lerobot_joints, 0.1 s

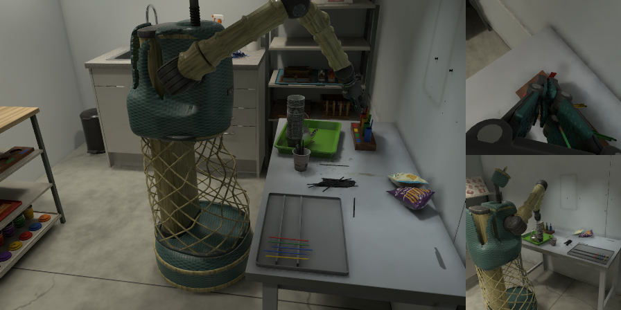R joints 125 -16 43 90 -77 -20 56, 731 356 134, 37 37 -85, 71 -70 1, 3. Torso joints 592. Base. Camera 874 -1502 778, -37 82 -45, 92 39 -4
{"j1.pos": 124.9, "j2.pos": -15.9, "j3.pos": 43.3, "j4.pos": 90.0, "j5.pos": -77.5, "j6.pos": -19.9, "j7.pos": 55.9, "grip.pos": 3, "t1.pos": 591.5, "forward.pos": 0.0, "left.pos": 0.0, "turn_left.pos": 0.0}

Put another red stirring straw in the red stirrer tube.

{"j1.pos": 124.8, "j2.pos": -15.8, "j3.pos": 43.4, "j4.pos": 89.9, "j5.pos": -77.3, "j6.pos": -20.0, "j7.pos": 55.7, "grip.pos": 7, "t1.pos": 591.6, "forward.pos": 0.0, "left.pos": 0.0, "turn_left.pos": 0.0}
